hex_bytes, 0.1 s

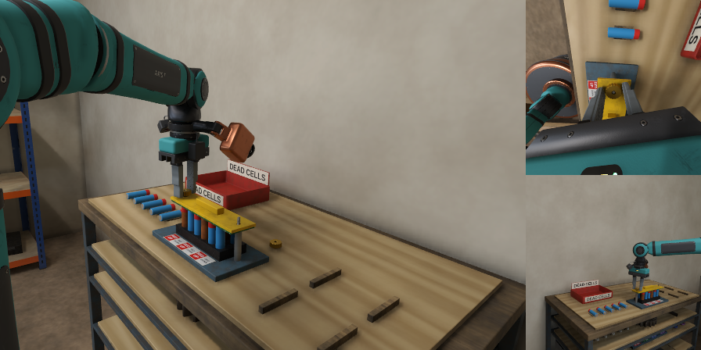R -163 262 812, 0 100 1, 53 0 85, 32. Base. Camera 377, 1 26 97, 100 -5 0

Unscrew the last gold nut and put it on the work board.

8008008007FC7FF695D00800800800
